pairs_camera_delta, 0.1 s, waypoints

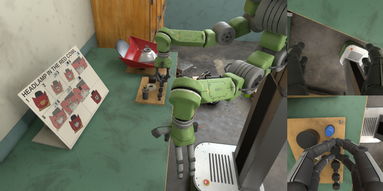R 106 -89 1255, 2 79 61, 99 8 -14, 0, tips 19 -4 146, 18 6 147, -18 5 146, -18 -5 146. L 114 195 734, 2 79 61, -20 -60 78, 126, tips 18 74 147, 18 -74 147, -18 -74 147, -18 74 147. Base. Camera 730, -2 -79 -61

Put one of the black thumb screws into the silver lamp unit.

R: position x=-12 y=-57 z=-26 rotation rx=-0.4 ry=-14.6 rz=-11.2 thumb thumb_x=+0 thumb_y=+17 thumb_z=-9 index index_x=+0 index_y=-25 index_z=-14 middle middle_x=+0 middle_y=-24 middle_z=-14 ring ring_x=+0 ring_y=+23 ring_z=-13 | L: position x=+0 y=-1 z=+0 | base forward=+0 left=+0 turn_left=+0.0
